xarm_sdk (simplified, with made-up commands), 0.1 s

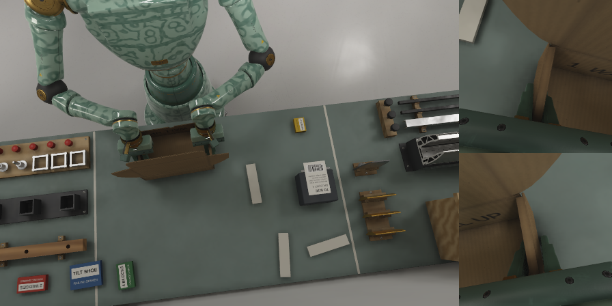R 481 -120 24, 47 1 -88, 1 -100 0, 19. L 481 130 26, 47 1 -88, 2 -100 0, 9. Base. Camera 777 156 1160, -24 4 -97, 16 99 0
right.set_servo_cartesian([481.4, -119.6, 23.8, -179.7, -27.9, 0.7])
right.set_gripper_position(150)
left.set_servo_cartesian([481.2, 129.9, 26.1, -179.9, -28.0, 1.1])
left.set_gripper_position(71)
base.move(0.0, 0.0, 0.0)

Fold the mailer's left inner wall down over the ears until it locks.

right.set_servo_cartesian([481.4, -118.9, 19.4, -179.5, -28.3, 0.6])
left.set_servo_cartesian([482.7, 131.6, 13.8, -179.9, -28.0, 1.2])
left.set_gripper_position(64)
